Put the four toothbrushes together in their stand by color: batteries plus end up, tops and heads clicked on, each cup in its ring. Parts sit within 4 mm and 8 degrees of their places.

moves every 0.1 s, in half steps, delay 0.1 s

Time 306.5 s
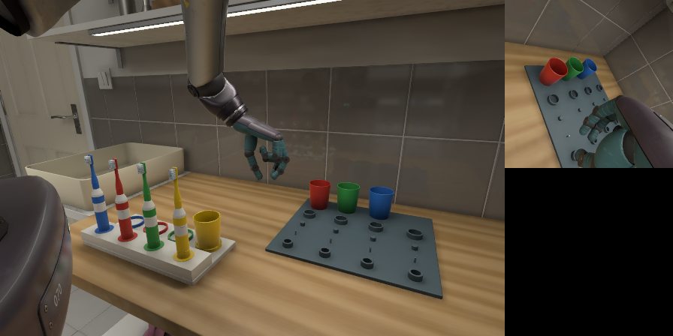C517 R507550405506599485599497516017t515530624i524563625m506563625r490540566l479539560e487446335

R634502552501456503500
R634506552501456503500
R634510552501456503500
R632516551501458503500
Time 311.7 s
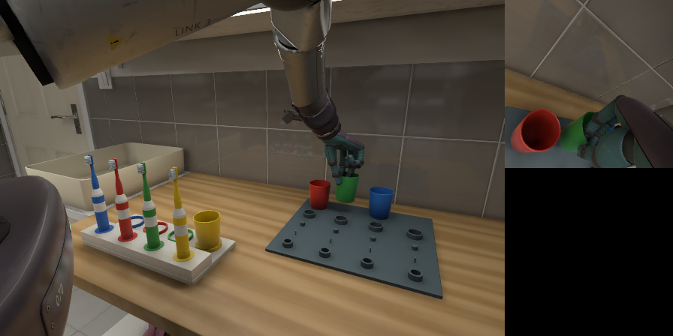C517 R548557421508599489582500558000t514537625i521552625m505553625r490540566l479539560e504464330

R403440433498520499500
R390464428498522499500
R384482425498524499500
R380494426501524498500
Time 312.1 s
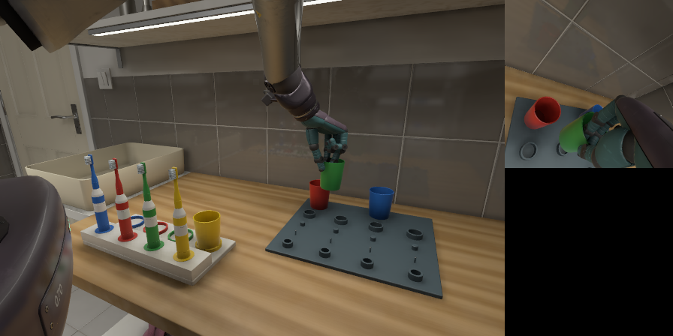C517 R533548411508599488587499549000t514537625i521552625m505553625r490540566l479539560e497449325

R379498427501526498500
R376498428501526498500
R375500432498528499500
R372500438498528499500
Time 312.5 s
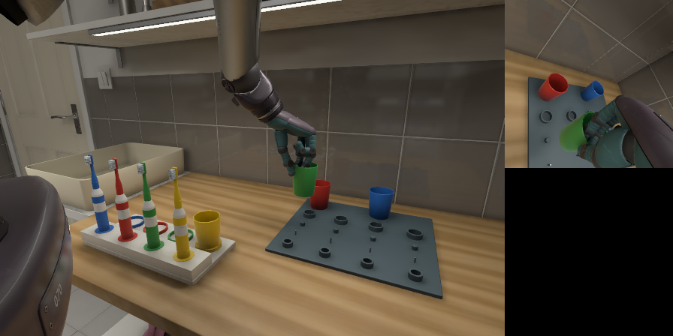C517 R513548400507599488593497536000t514537625i521552625m505553625r490540566l479539560e489440324

R370500443498530499500
R368500449499532497500
R366498457499534497500
R363500469499538497500
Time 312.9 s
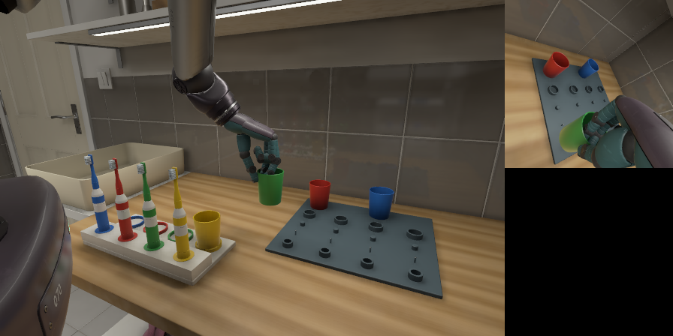C517 R493548391507599487598496520000t514537625i521552625m505553625r490540566l479539560e482437328

R360500480499540497500
R358500495499542497500
R363500510499542497500
R376498520501540498500
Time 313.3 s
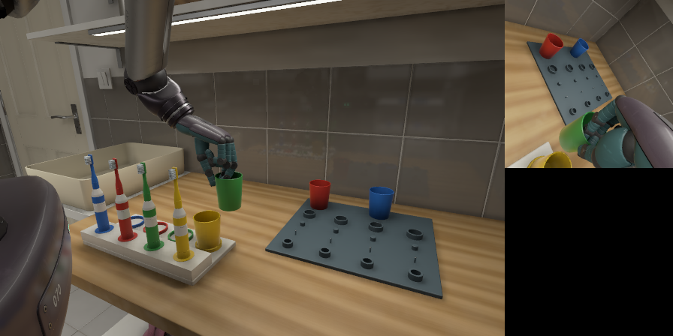C517 R471548389505599485600495498000t514537625i521552625m505553625r490540566l479539560e473439339

R390500526501536498500
R412508527501532498500
R429520523500526500500
R447544521500520500500
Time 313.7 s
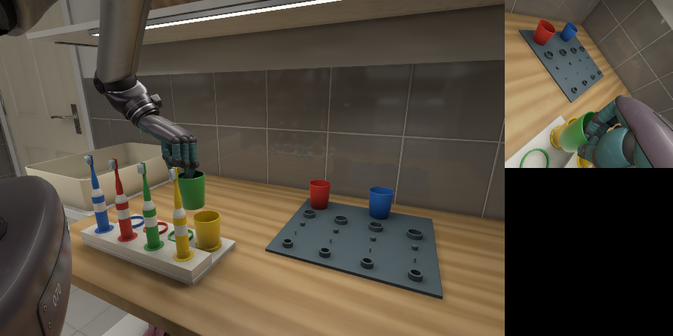C517 R454548393504599485597493478000t514537625i521552625m505553625r490540566l479539560e466446349

R461564514500514500500
R476570509
R488562503500504500500
R494542499
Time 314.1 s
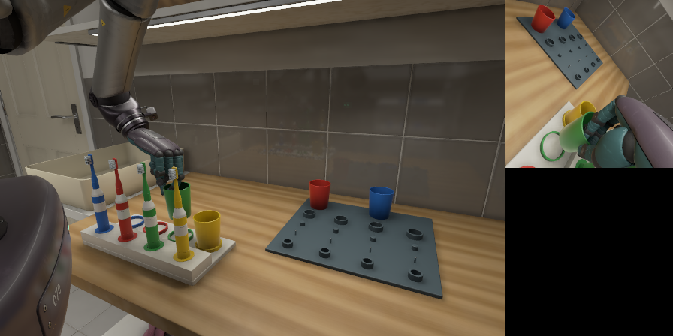C517 R447559396502599484595493471000t514537625i521552625m505553625r490540566l479539560e463454356

hold
hold
hold
hold
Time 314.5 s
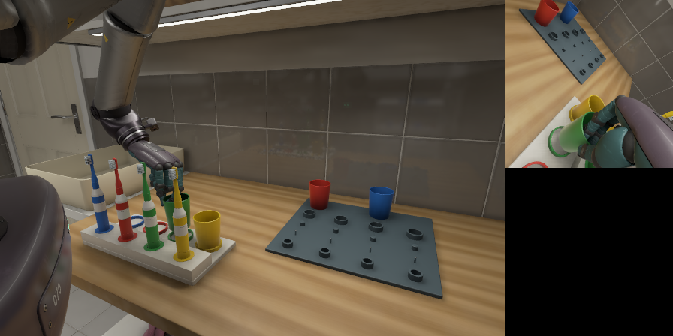C517 R447562396502599484595493471000t514537625i521552625m505553625r490540566l479539560e463456357

R501508498503500503500
R503516499504500506500
R503524497
R502526496
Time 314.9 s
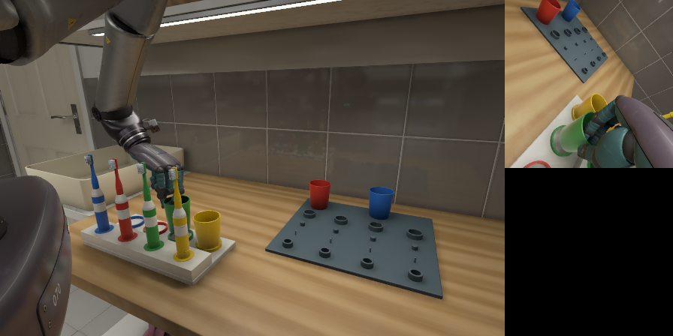C517 R448564396500599486595496470000t514537625i521552625m505553625r490540566l479539560e464457357

R499526497
R499524497502500501500
hold
R499508497
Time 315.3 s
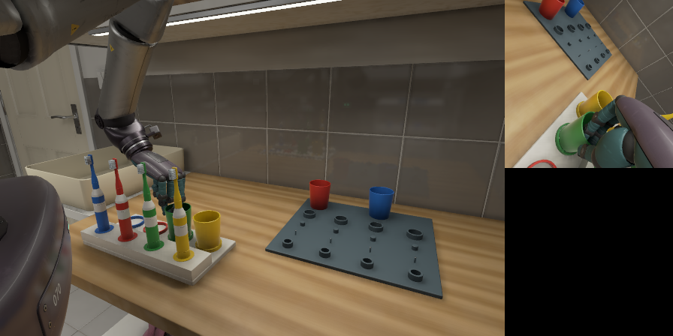C517 R448568396499599486595496470000t514537625i521552625m505553625r490540566l479539560e464459359

hold
hold
hold
Rt499502499i500500499m500500499
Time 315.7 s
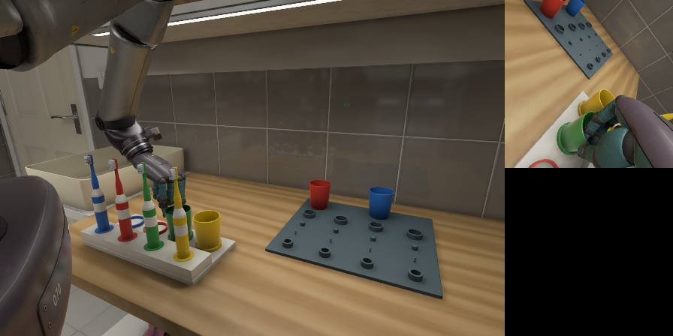C517 R447569396499599486595497470000t514537625i521552625m505553625r490540566l479539560e464460359

Rt500501500i500500499
Rt500499500i500501500m500501500
R501496498t500497500i500503500m500502500
R501488498t500495499i500505500m500505500
R499476497t500491499i500510501m500510501
